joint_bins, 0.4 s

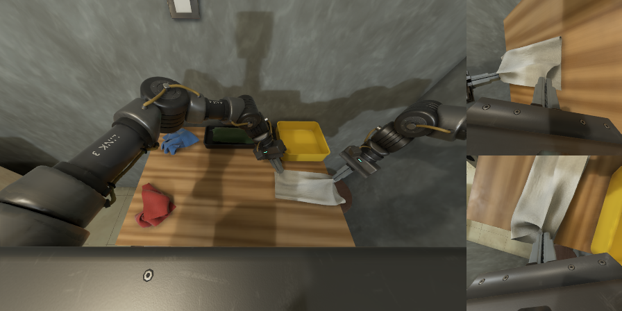R joints 98 65 -121 103 -61 23 11, 405 -401 52, -19 39 -90, 90 44 0, 2. L joints 85 -11 -113 66 -36 36 -28, 438 -185 54, -44 -51 -74, 30 69 -66, 2. Torso joints 718. Base. Head 0 55. Camera 123 -1 603, 57 0 -82, 0 -100 0

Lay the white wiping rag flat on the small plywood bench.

125 125 128 123 130 129 126 6 126 125 125 120 129 132 125 8 128 128 128 128 128 128
